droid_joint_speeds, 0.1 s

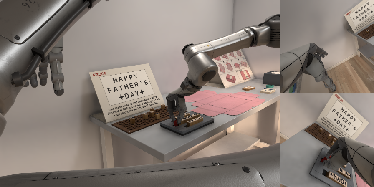R joints 95 57 -91 102 -114 65 -101, 648 -144 43, -1 1 -100, 99 -10 -1, 1, tips 17 39 134, 17 64 135, 7 48 68, -11 46 61. L joints 61 71 -17 122 76 -106 54, 585 336 280, 0 0 -100, -100 0 0, 104, tips 9 10 133, 25 -112 135, 6 -113 135, -11 -113 131. Torso joints 555. Base. Camera 142 495 364, 72 -65 -25, -68 -73 -5

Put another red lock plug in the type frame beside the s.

[-0.04, -0.03, -0.02, 0.10, -0.22, 0.01, 0.19, 1.00, 0.000, 0.000, 0.000, 0.000, 0.000, 0.000, 0.000, 0.000, 0.000, 0.000, 0.000, 0.000, 0.00, 0.00, 0.00, 0.00, 0.00, 0.00, 0.00, 0.00, 0.000, 0.000, 0.000, 0.000, 0.000, 0.000, 0.000, 0.000, 0.000, 0.000, 0.000, 0.000, 0.000, 0.000, 0.000, 0.00]
